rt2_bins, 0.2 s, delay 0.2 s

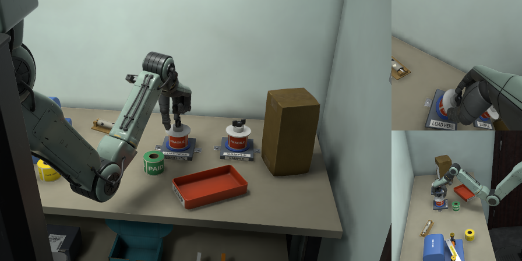R 635 -274 1009, 0 0 -100, 92 -39 0, 27, tips 19 24 148, 20 88 150, 7 52 90, -13 48 79. Base. Camera -583 -326 1668, 87 -2 -50, -1 -100 1

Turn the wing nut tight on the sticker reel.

0 128 129 128 128 128 128 189 128 128 128 127 129 128 128 128 128 128 128 128 128 128 128
